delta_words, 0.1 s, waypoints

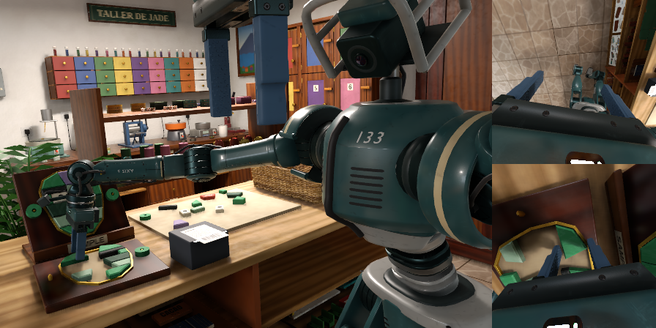R -459 395 960, -14 99 -9, -56 0 83, 50. L -4 15 341, 0 100 0, -36 0 93, 110. Base. Camera 438, -1 19 98, 100 5 0

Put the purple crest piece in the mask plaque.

R right 18 up 28 away 21 L right 0 B500500500
